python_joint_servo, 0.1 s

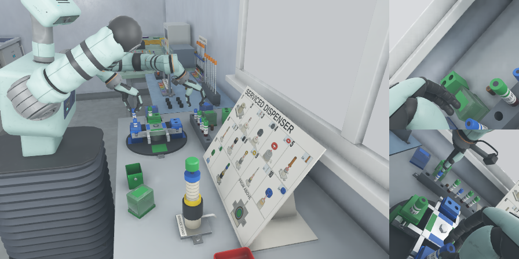R joints 130 33 -91 135 -134 106 -71, 334 4 138, 2 4 -100, 98 -18 1, 8, tips 13 28 104, 18 50 106, 4 48 104. L joints 84 43 -59 96 82 -104 102, 595 84 109, 0 0 -100, -100 -4 0, 37, tips 12 -14 104, 18 -64 105, 3 -64 105. Torso joints 203. Base. Camera 384 -1005 544, 17 88 -45, 98 -19 -1
right.servo_j([2.272, 0.573, -1.583, 2.364, -2.342, 1.846, -1.248])
right.gripper.move(0.008)
right.move_thumb(0.013, 0.028, 0.104)
right.move_index(0.018, 0.050, 0.106)
right.move_middle(0.004, 0.048, 0.104)
left.servo_j([1.470, 0.759, -1.038, 1.684, 1.433, -1.807, 1.775])
left.gripper.move(0.037)
left.move_thumb(0.012, -0.014, 0.104)
left.move_index(0.018, -0.064, 0.105)
left.move_middle(0.003, -0.064, 0.105)
torso.move(0.203)
base.move(0.000, 0.000, 0.000)

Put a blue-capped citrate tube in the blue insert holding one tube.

right.servo_j([2.238, 0.535, -1.630, 2.368, -2.401, 1.836, -1.198])
right.gripper.move(0.000)
right.move_thumb(0.015, 0.037, 0.102)
right.move_index(0.017, 0.043, 0.103)
right.move_middle(0.004, 0.046, 0.104)
left.move_index(0.018, -0.063, 0.105)
